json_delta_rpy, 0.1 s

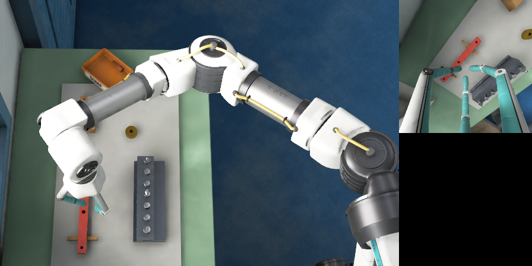R 598 -308 87, -2 -1 -100, -100 -4 2, 23, tips 0 -18 199, 15 9 200, -16 9 200. Base. Camera 540 180 1544, -13 -39 -91, -98 18 7

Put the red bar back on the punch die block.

{"arm": {"position": {"x": 3.5, "y": 0.6, "z": -4.8}, "rotation": {"roll": -0.1, "pitch": -0.1, "yaw": -1.9}}}
